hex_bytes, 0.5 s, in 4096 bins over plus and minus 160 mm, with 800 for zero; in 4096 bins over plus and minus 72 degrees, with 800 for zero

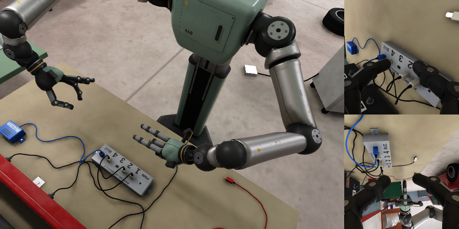R -291 657 498, 64 71 -28, 45 -5 89, 29, tips 0 -24 145, 23 102 129, 0 22 146, -23 103 129. L 21 706 341, -60 69 40, 63 72 -28, 28, tips 0 24 145, 23 -100 131, 0 -22 147, -23 -99 133. Base. Camera 853, 10 81 58, 99 -12 0

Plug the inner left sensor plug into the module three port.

800800800800800800C4F8008008008008008008008008008008008009FEB3481E8E1800191C568008008008007F27E7800800800800800800800800800
